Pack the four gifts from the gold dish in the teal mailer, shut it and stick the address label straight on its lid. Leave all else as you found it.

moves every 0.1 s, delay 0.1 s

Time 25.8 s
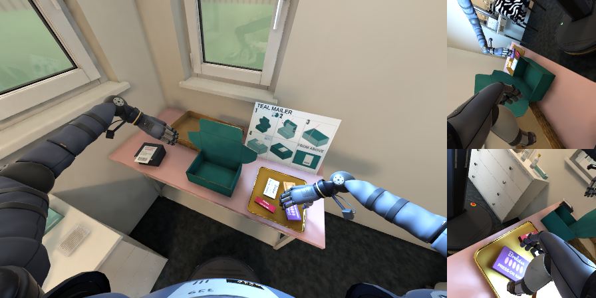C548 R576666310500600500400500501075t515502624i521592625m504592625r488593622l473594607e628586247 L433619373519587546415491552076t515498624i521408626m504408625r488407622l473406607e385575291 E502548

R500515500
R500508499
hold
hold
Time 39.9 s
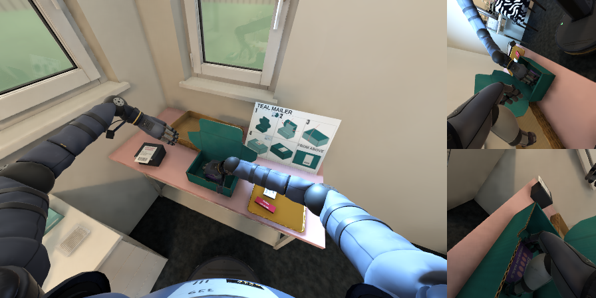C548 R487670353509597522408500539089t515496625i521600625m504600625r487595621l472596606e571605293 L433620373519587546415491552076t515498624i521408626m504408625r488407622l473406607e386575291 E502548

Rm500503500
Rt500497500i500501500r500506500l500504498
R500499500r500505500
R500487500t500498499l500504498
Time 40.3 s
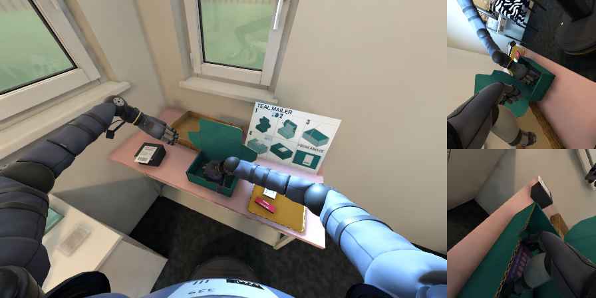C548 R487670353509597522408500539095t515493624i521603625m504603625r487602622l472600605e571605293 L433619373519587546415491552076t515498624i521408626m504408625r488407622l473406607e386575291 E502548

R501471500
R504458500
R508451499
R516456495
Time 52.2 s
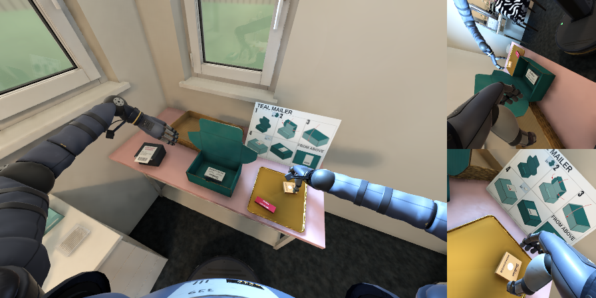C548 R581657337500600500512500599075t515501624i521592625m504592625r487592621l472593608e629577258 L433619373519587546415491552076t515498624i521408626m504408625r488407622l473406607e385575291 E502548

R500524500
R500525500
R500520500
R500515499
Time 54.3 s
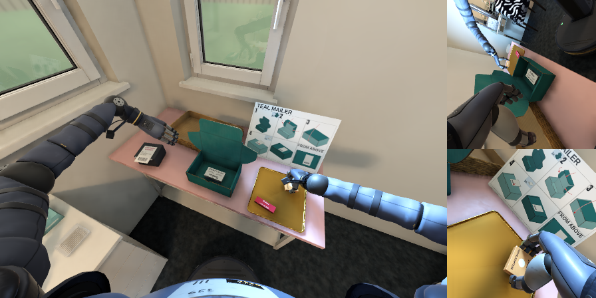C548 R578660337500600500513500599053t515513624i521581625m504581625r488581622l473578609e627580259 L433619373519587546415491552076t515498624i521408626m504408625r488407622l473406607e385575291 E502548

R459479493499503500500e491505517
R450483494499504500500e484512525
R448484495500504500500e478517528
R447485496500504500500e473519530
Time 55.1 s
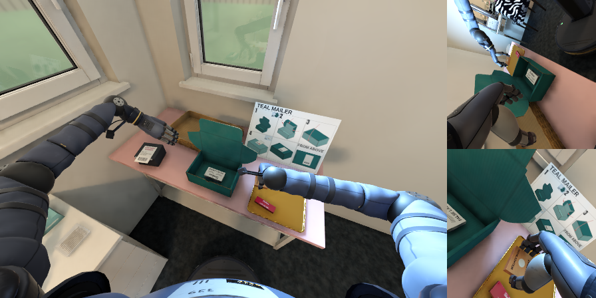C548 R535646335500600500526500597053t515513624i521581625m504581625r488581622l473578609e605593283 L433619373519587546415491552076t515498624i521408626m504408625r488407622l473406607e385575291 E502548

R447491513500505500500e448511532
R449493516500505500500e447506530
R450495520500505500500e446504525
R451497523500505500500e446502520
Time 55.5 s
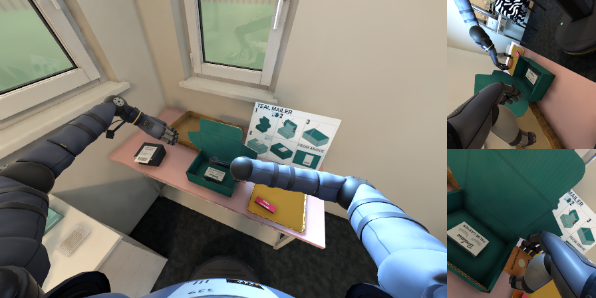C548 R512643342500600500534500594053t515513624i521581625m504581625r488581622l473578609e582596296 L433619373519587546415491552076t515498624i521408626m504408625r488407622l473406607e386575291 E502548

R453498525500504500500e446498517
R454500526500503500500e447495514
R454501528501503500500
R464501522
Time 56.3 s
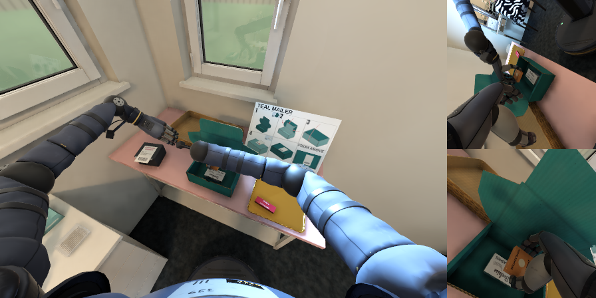C548 R487643356500600500539500592053t515513624i521581625m504581625r488581622l473578609e552594303 L433619373519587546415491552076t515498624i521408626m504408625r488407622l473406607e385575291 E502548

hold
hold
R499500500
hold
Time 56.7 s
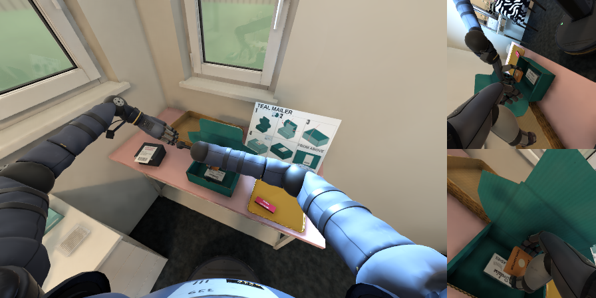C548 R487643356500600500539500592053t515512625i521581626m504581625r488581622l473578609e553594303 L433619373519587546415491552076t515498624i521408626m504408625r488407622l473406607e386575291 E502548

hold
hold
hold
R501513500
R501527500
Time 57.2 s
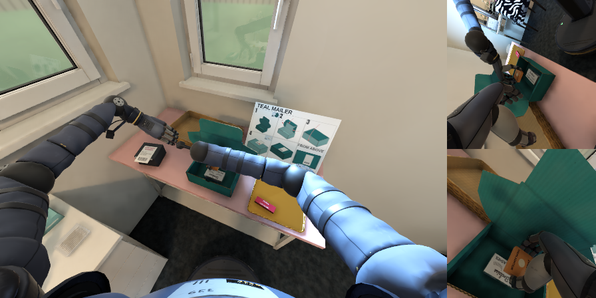C548 R487644356500600500539500592053t515512625i521581626m504581625r488581622l473578609e552595302 L433619373519587546415491552076t515498624i521408626m504408625r488407622l473406607e386575291 E502548

R501537499
R501539499e495512492
R501531499e496508494
R500519500
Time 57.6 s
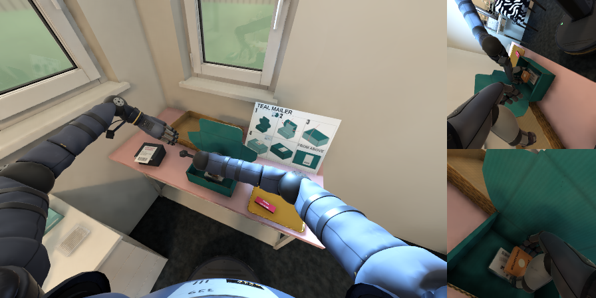C548 R487660356501600500539500592053t515512625i521581626m504581625r488581622l473578609e550600299 L433619373519587546415491552076t515498624i521408626m504408625r488407622l473406607e386575291 E502548

R500509500
hold
hold
hold
hold
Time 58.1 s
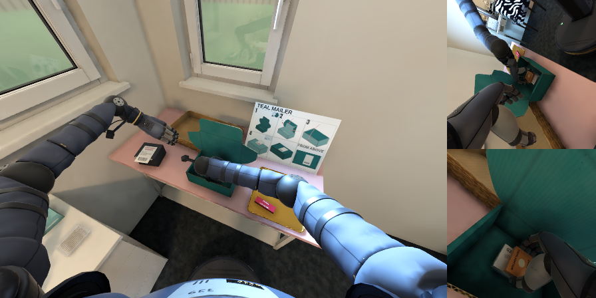C548 R487663356500600500539500592053t515512625i521581626m504581625r488581622l473578609e550601298 L433620373519587546415491552076t515498624i521408626m504408625r488407622l473406607e386575291 E502548

hold
R501499499
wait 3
Rt500508500i500496500m500498500r500499500
Rt500499500i500499500m500499500r500499500
Rt500499500i500502500m500502500r500502500l500502500
Rt500498500i500503500m500503500r500503500l500503500
Rt500497500i500504500m500505500r500505500l500505500
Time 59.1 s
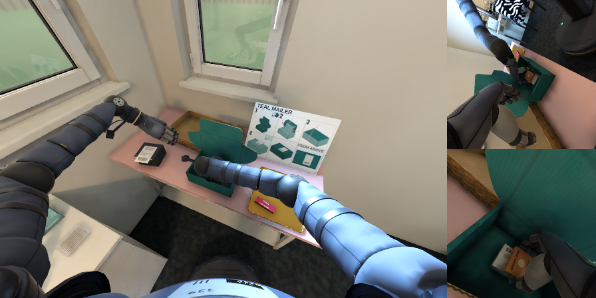C548 R488663356500600500539500592057t515510625i521582626m504582625r487582622l472579609e550601298 L433619373519587546415491552076t515498624i521408626m504408625r488407622l473406607e386575291 E502548

Rt500495500i500505500m500505500r500505500l500510500
Rm500503500r500504500l501507500
Rt500498500
R500491500l500502500
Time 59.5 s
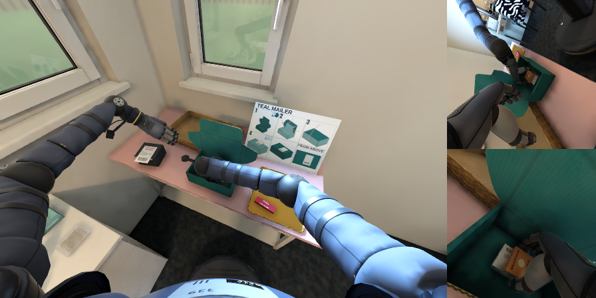C548 R488663356500600500539500592066t515506625i521587626m504587625r487587622l473588609e550601298 L433619373519587546415491552076t515498624i521408626m504408625r488407622l473406607e386575291 E502548

R501476499
R505463496
R511457491e520487509
R522465483499502500500e529492505
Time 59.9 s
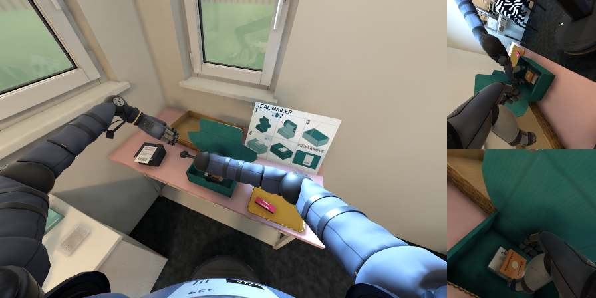C548 R489651355500600500539500592066t515506625i521587626m504587625r487588622l472590609e556597301 L433620373519587546415491552076t515498624i521408626m504408625r488407622l473406607e386575291 E502548

R537484474499504500500e540502496
R547500468499505500500e547509488
R551506466500505500500e549510482
R552510466499505500500e549509478
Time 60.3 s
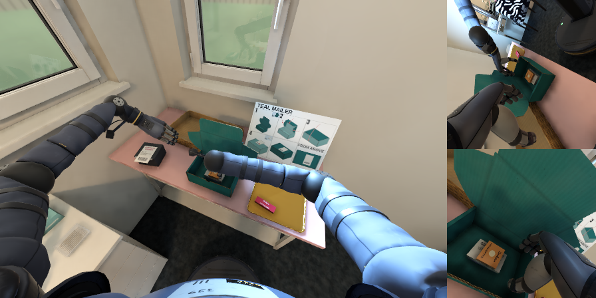C548 R505645343500600500544500590066t515506625i521587626m504587625r487588622l472590609e575599296 L433619373519587546415491552076t515498624i521408626m504408625r488407622l473406607e386575291 E502548

R552512466499506499500e548506475
R552514466499506499500e547504472
R552515467499506500500e546501469
R551516468500506500500e545498467
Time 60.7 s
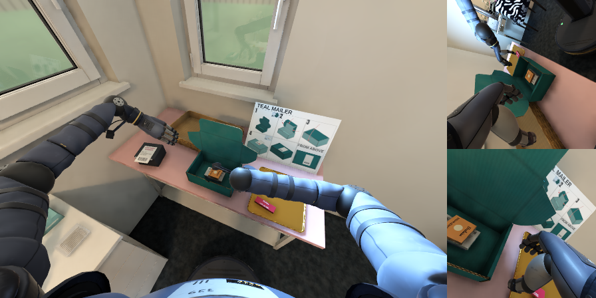C548 R528650329500600500552500586066t515506625i521587626m504587625r487588622l472590609e596601284 L433620373519587546415491552076t515498624i521408626m504408625r488407622l473406607e386575291 E502548

R551517468500506499500e542495465
R539513475499504499500e532494472
R518506488499502500500
hold
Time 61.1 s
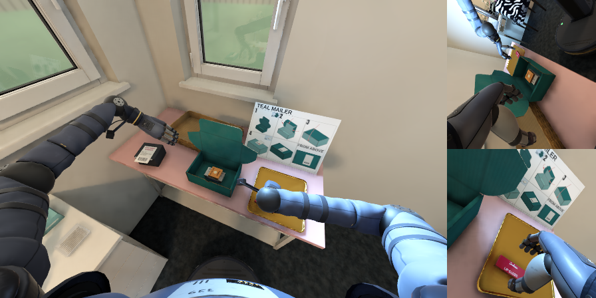C548 R546656317500600500558500582066t515506625i521587626m504587625r487588622l472590609e609599273 L433619373519587546415491552076t515498624i521408626m504408625r488407622l473406607e385575292 E502548

hold
hold
hold
R501503500t500502500i500497500m500496500r500496500l500495500
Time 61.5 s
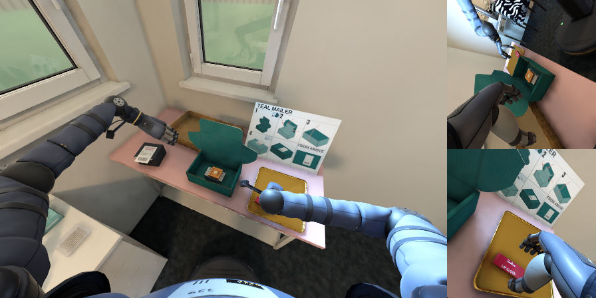C548 R546656317500600500558500581066t515506625i521587626m504587625r487588622l472590609e609599273 L433620373519587546415491552076t515498624i521408626m504408625r488407622l473406607e386575291 E502548

R501506500t500509500i500491500m500495500r500495500
R500509500m500495500l500495500
R500510500t500503500i500496500m500495500r500495500l500495500
R501511499501500500500t500503500i500498500m500496500r500495500l500496500
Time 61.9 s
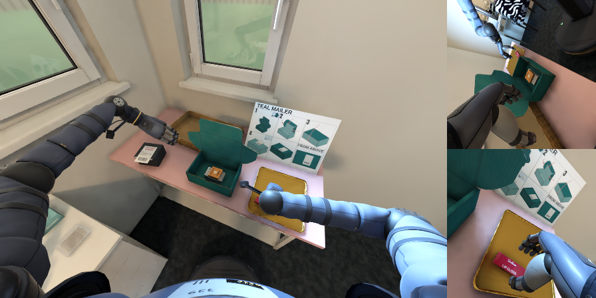C548 R547659317500600499558501581052t515513625i521579626m504582625r487583622l472584609e608600272 L433620373519587546415491552076t515498624i521408626m504408625r488407622l473406607e386575291 E502548

R501511499t500501500i500498500m500499500
R501514500t501506499i500495499m500499499r500498500
R500517500t500500499i500499500m500499500
R500517500t500500499i500501500
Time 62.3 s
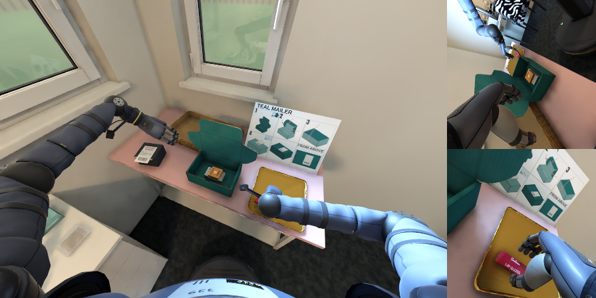C548 R547665317500600500558500581046t515516624i521576625m504579625r488579622l472581609e607602271 L433620373519587546415491552076t515498624i521408626m504408625r488407622l473406607e386575291 E502548

R500515500t500498500e497503501
R500510500
R500503500
hold
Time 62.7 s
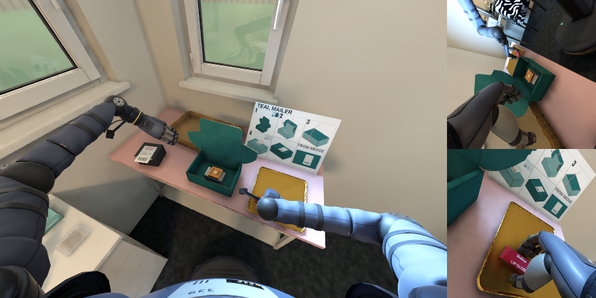C548 R547670317500600500558500581048t515515624i521578626m504579625r488579622l472581609e607603271 L433619373519587546415491552076t515498624i521408626m504408625r488407622l473406607e386575291 E502548

hold
Rt500504500i500495500m500496500r500495500l500495500
Rt500512500i500488500m500488500r500488500l500487500
Rt500512500i500488500m500488500r500488500
Rt500511500i500488500m500488500r500488500l500488500
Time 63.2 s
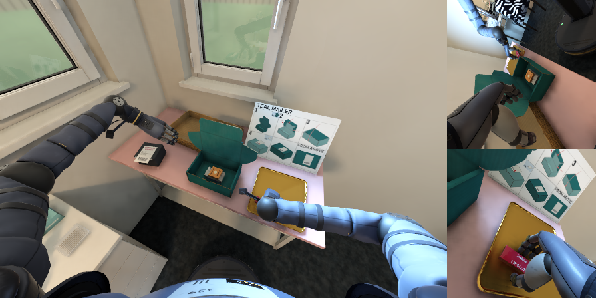C548 R547670317500600500558500581035t515521624i521571626m504572626r487571622l472572609e607603271 L433619373519587546415491552076t515498624i521408626m504408625r488407622l473406607e386575291 E502548

Rt500509500i500494500m500494500r500494500l500495500
Rt500501499i500498499m500500499r500497499l500495500
Rt500508498i499497499m500500499r500498499
Rt501513496i499494497m500498498
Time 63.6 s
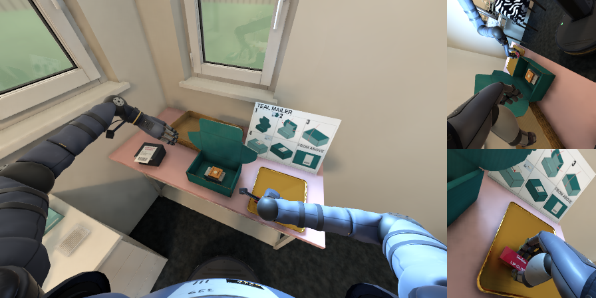C548 R547670317500600500558500581027t515524625i521566626m504566626r487565622l472564609e607603271 L433619373519587546415491552076t515498624i521408626m504408625r488407622l473406607e386575291 E502548

R500498500t501515496i499493498m500497499
R500488500t501515497i500491498m500495499l500499500
R499477501t500514497
R493469504i500490498
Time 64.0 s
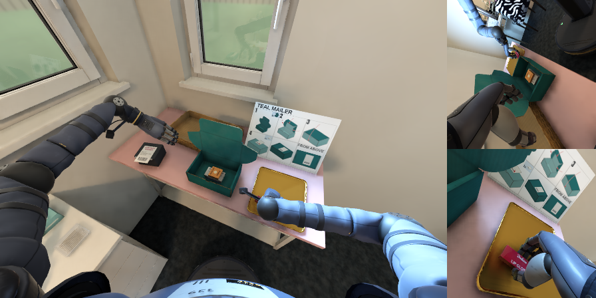C548 R547667317500600500558500581025t516526624i521566626m504566625r487565622l472562609e608602271 L433619373519587546415491552076t515498624i521408626m504408625r488407622l473406607e386575291 E502548

R485465509500499500500
R474467515500497500500e482496524
R465471521500496499500e473497531
R460474525500495499500e466498532
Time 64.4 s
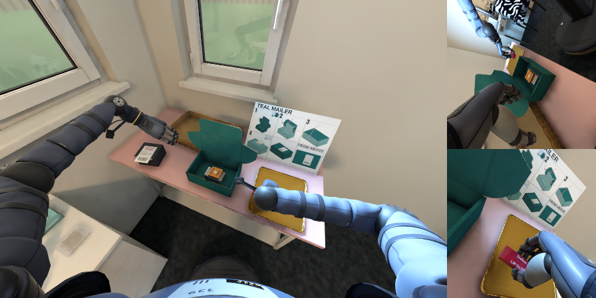C548 R538652322500600501556500583025t516525624i521566626m504565625r487565622l472562609e600600281 L433619373519587546415491552076t515498624i521408626m504408625r488407622l473406607e385575291 E502548

R459477526499495500500e464498529
R459482527500496500500e463497527
R458486528500496500500e461496525
R457490529500495501500e460495522
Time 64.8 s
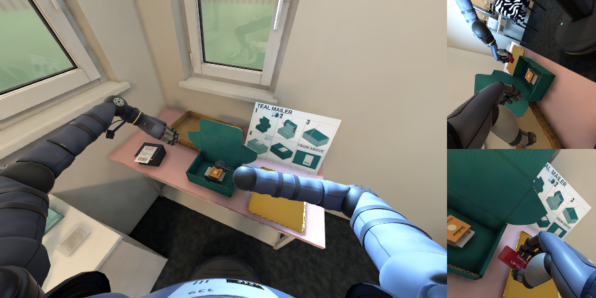C548 R520643334501600500550500587025t516525624i521566626m504565625r487565622l472562609e584599293 L433619373519587546415491552076t515498624i521408626m504408625r488407622l473406607e386575291 E502548

R456494529501495501500e459494519
R456498529501496500500t499515496e458493516
R456501530501496500500e456493514
R456504530501495500500e456492511
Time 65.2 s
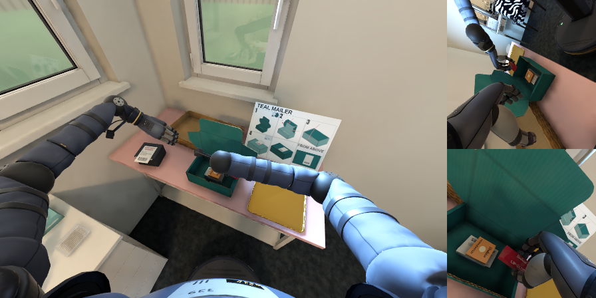C548 R501641347500600500544500590025t515526624i521566626m504565625r487565622l472562609e565596301 L433620373519587546415491552076t515498624i521408626m504408625r488407622l473406607e386575291 E502548

R460504528501495500500
R476502517
R493501505
hold
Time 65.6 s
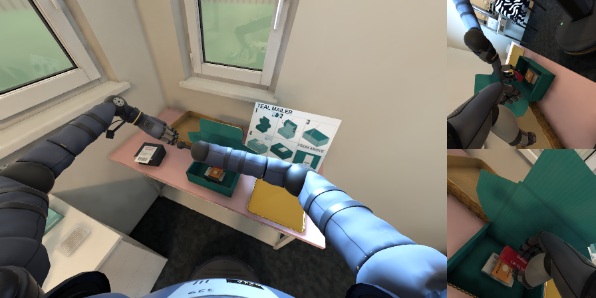C548 R488643356501600500539500592025t515526624i521566626m504565625r487565622l472562609e553594303 L433620373519587546415491552076t515498624i521408626m504408625r488407622l473406607e386575291 E502548

R502500499500500501500
R500500500
hold
R500502500
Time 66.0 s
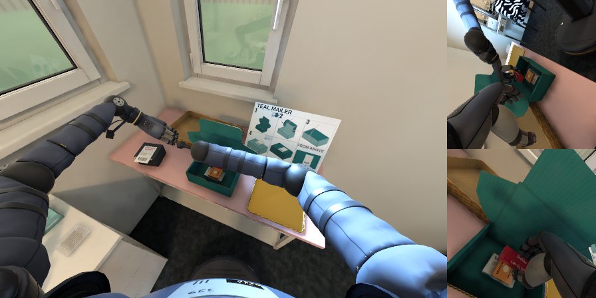C548 R487643356500600500539500592025t515526624i521566626m504565625r487565622l472562609e553594303 L433619373519587546415491552076t515498624i521408626m504408625r488407622l473406607e385575291 E502548

R500511500
R501523500
R500531500
R499533500
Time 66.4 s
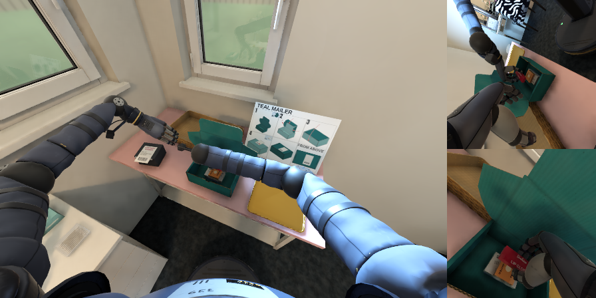C548 R487648356500600500539500592025t515526624i521566626m504565625r487565622l472562609e552596302 L433619373519587546415491552076t515498624i521408626m504408625r488407622l473406607e385575291 E502548

R499526500
R500516500
R500507500
hold
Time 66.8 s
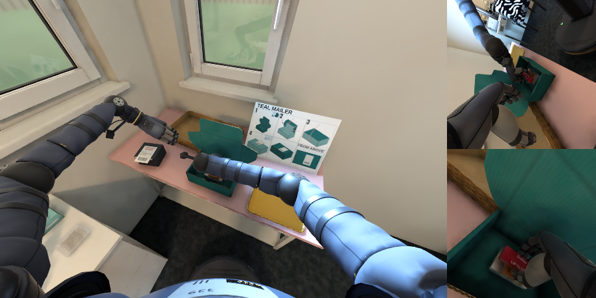C548 R487659356500600500539500592025t515526624i521566626m504565625r487565622l472562609e550600298 L433619373519587546415491552076t515498624i521408626m504408625r488407622l473406607e386575291 E502548

Rt499514496
hold
Rt499511497i500493498m500497498
R501501499t500504500i500498500m500499500r500499500e501497502
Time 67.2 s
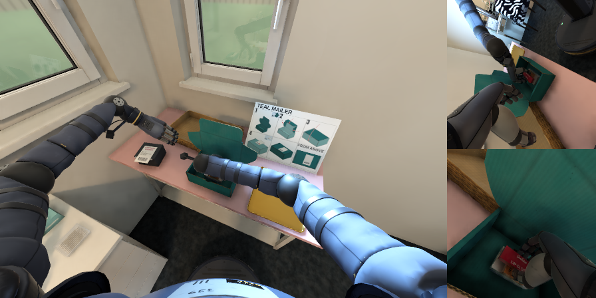C548 R487660356500600500539500592025t515525624i521565626m504565625r487565622l472562609e550600298 L433619373519587546415491552076t515498624i521408626m504408625r488407622l473406607e386575291 E502548

Rt501500500i500501500m500501500r500501500l500501500
R500501500t500498500i500503500m500502500r500502500l500503500
Rt500497500i500504500m500504500r500504500l500504500
Rt500496500i500505500m500505500r500505500l500505500
